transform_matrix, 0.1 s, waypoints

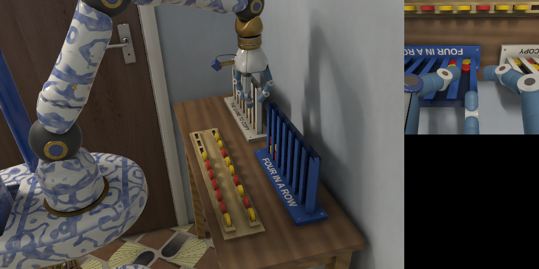R 552 99 967, 2 0 -100, 51 86 1, 32, tips 0 -24 146, 21 12 146, -21 12 146. Base. Camera 287 -728 1425, 12 83 -54, 98 -20 -9
matrix: -0.863 0.505 0.017 0.552 0.505 0.863 -0.001 0.099 -0.015 0.008 -1.000 0.967; gripper: 0.032; thumb: 0.000 -0.024 0.146; index: 0.021 0.012 0.146; middle: -0.021 0.012 0.146
base: 0.000 0.000 0.000

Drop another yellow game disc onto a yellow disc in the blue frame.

matrix: -0.868 0.496 0.007 0.492 0.496 0.868 0.000 0.175 -0.006 0.004 -1.000 0.933; gripper: 0.031; thumb: 0.000 -0.022 0.146; index: 0.019 0.011 0.146; middle: -0.020 0.012 0.146
base: 0.001 0.000 0.000
